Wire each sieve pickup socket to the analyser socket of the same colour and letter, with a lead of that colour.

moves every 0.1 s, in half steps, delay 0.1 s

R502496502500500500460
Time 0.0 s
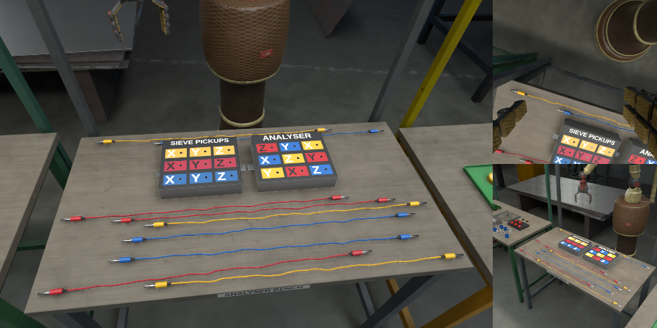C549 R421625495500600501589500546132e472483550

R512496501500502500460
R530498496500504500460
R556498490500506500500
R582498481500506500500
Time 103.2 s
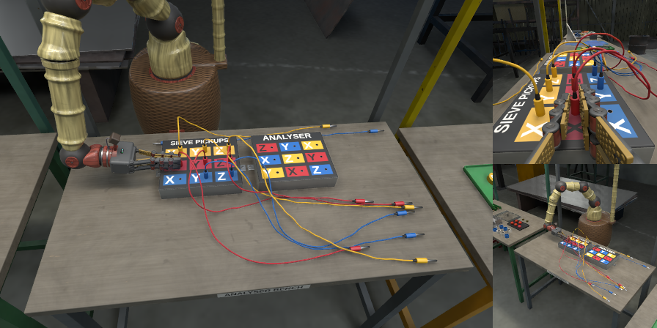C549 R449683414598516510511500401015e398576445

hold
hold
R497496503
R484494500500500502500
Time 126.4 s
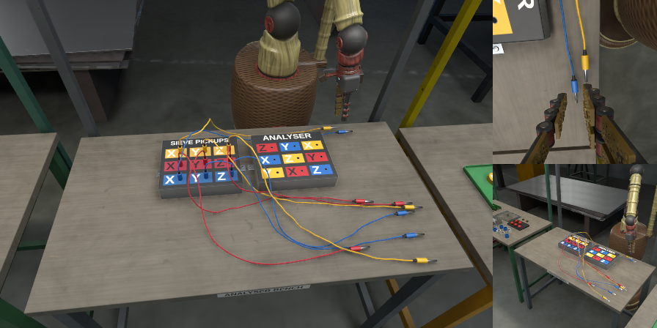C549 R590678468516599502491499600024e544530524

hold
hold
hold
hold
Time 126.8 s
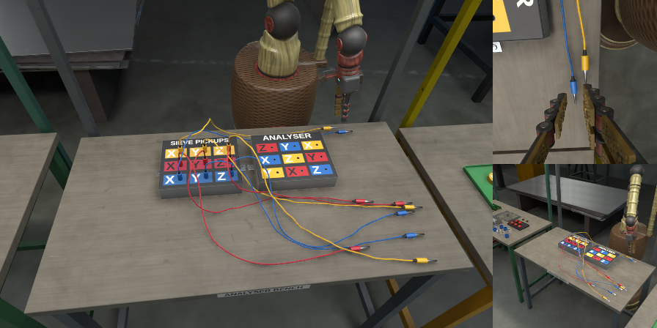C549 R590679468517599502490500600024e544530524

R498498500500498498500
R500498500
R500496500500500500500
hold
hold
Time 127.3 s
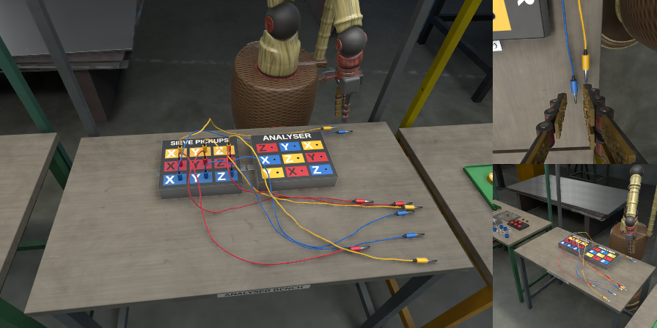C549 R590679468517599502490499599024e544531523

hold
R498512502
R498526502500498500497
R500544502500496500500
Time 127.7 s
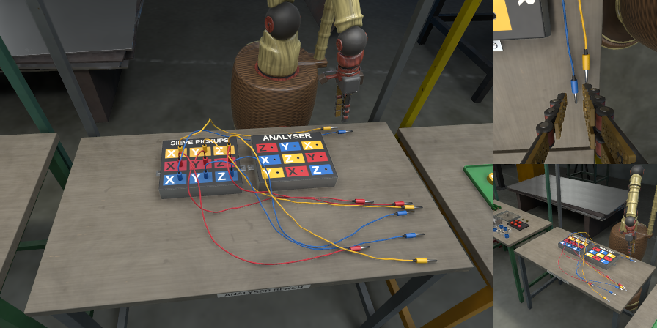C549 R590680468517599502490500599024e545531523

R500552502498494500496
R497554503
R498546502
R498534502500498500500
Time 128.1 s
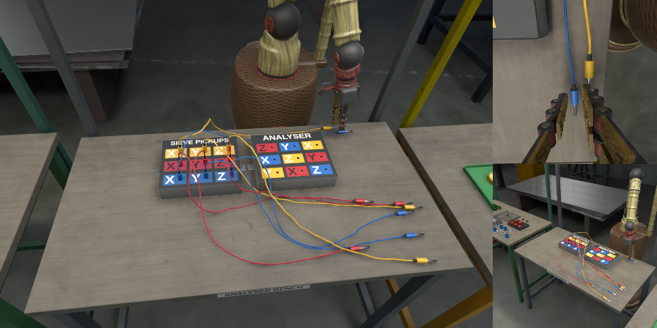C549 R590691467517599503486500599020e549535515

R498520502500498500480
R498510502
R497504503
hold
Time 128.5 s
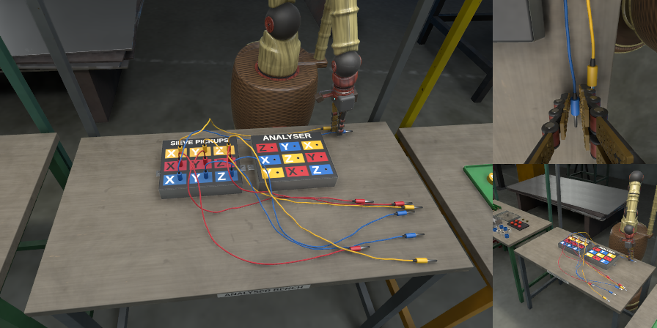C549 R590697467517599503486499599013e552538511

hold
R492484500499500504500
R486466499498500508500
R474444496498500518500
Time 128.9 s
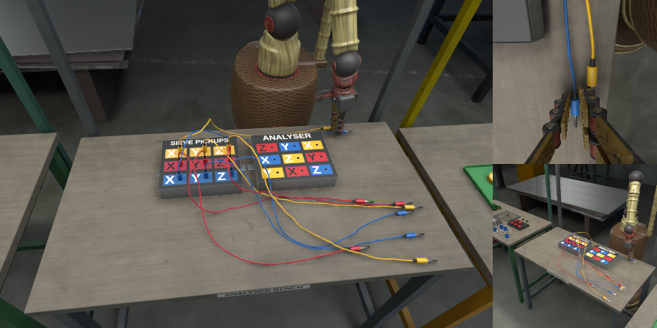C549 R590696467516599503486500599013e551538511

R462434494497502530500
R450432485496502536500
R441436479495500540500
R430440472495500540500
